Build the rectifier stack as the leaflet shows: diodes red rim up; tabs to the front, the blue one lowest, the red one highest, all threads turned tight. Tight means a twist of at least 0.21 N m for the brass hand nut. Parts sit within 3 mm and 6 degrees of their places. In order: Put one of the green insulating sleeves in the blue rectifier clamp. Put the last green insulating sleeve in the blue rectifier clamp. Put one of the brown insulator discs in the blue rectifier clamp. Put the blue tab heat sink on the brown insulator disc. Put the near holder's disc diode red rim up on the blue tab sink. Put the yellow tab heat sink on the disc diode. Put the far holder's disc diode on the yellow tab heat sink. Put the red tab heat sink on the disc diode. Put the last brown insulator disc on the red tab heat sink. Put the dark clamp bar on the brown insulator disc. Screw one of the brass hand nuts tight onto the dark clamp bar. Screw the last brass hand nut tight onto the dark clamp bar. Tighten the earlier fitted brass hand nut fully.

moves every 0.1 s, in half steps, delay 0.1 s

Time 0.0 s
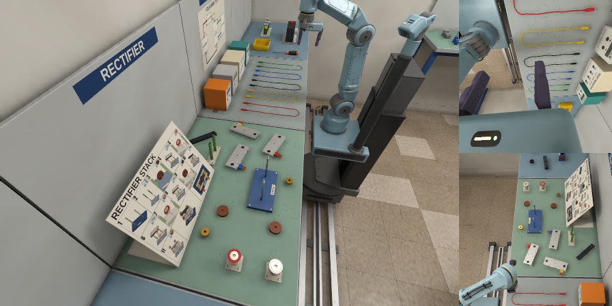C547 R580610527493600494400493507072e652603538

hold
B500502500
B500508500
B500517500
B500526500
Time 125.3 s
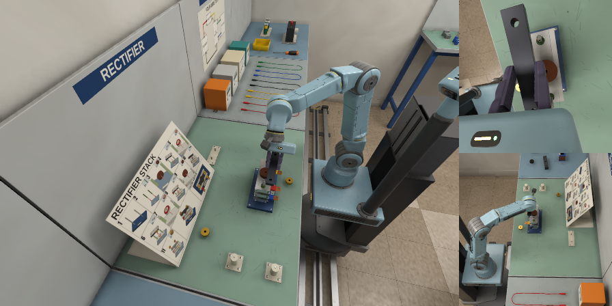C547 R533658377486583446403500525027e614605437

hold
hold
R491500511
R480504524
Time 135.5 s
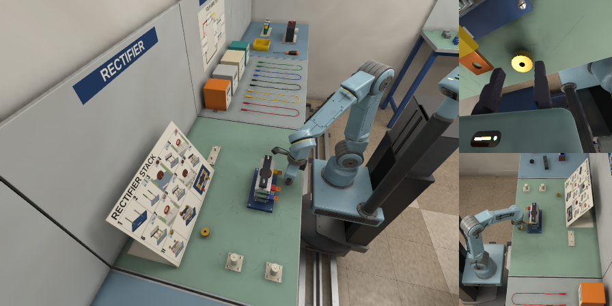C547 R561695397498600501541500591045e622603434

R498518495500500500500
R498506495501500503460
R499500497500500500460
R500500500500500500460
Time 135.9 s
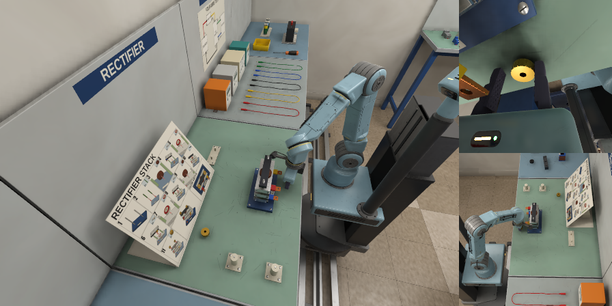C547 R561699397500600500540500591043e618604435

R500500500500500500467
hold
hold
hold
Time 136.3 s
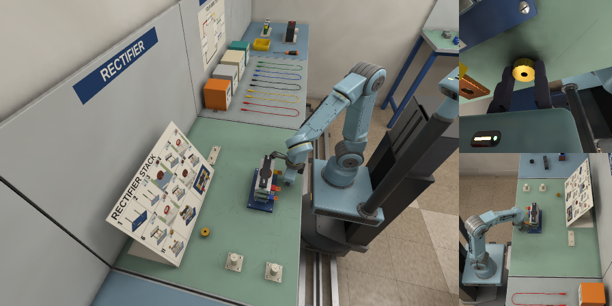C547 R561699396500600500540500591029e617604435

hold
R500488500
R500472500
R497446501
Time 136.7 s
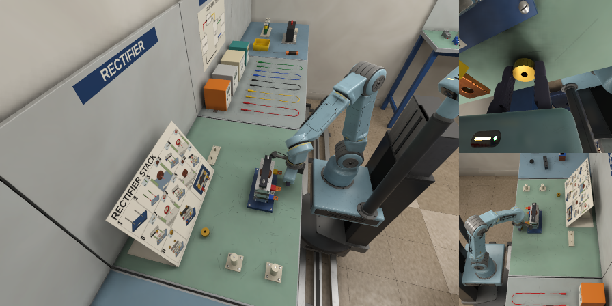C547 R561699396500600500540500591029e618604435

R495422502
R493404501
R491394500
R486386502
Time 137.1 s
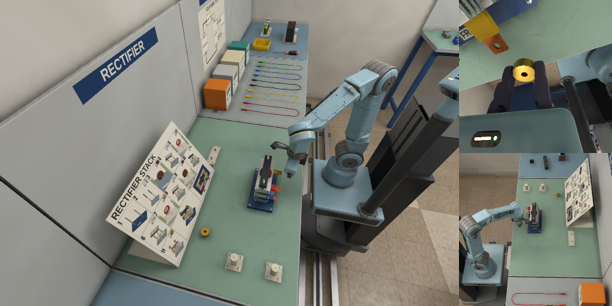C547 R560683397500600500540500591029e627603433

R480390506
R467410509
R451434511
R424464518
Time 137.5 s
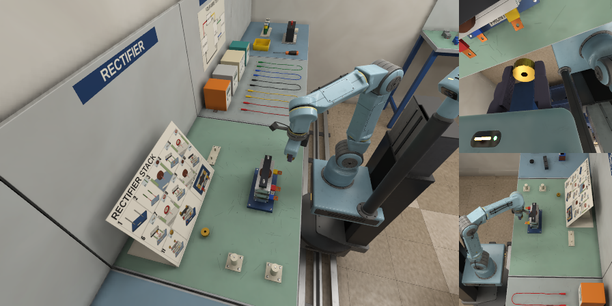C547 R556660398500600500540500592029e629602433

R407486521
R421498519
R451502511
R480500504
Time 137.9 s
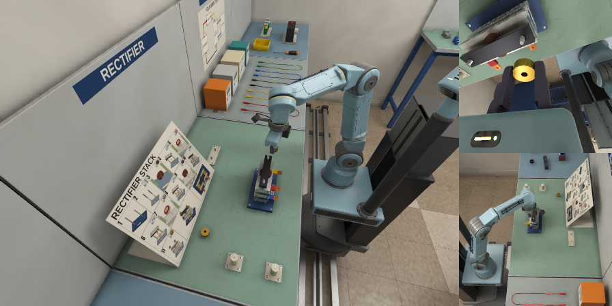C547 R539655402501600500541500591029e612605437

hold
hold
hold
R500510500
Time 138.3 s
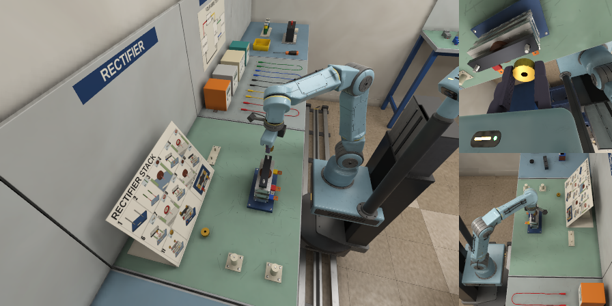C547 R536655402500600500540500592029e610606438

R500522500
R500530500
R502530501
R503524499
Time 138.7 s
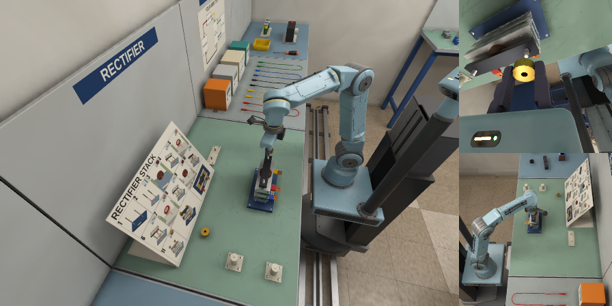C547 R536659402500600500540500591029e609606438

R501514498
R500510500
R500508500
hold
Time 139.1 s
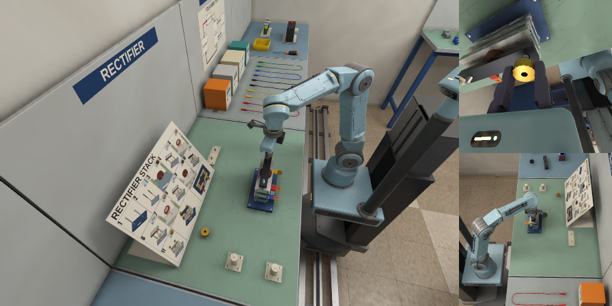C547 R536663402500600500540500591029e609606438

R500502500
hold
hold
R500508500
R501514498500508500500
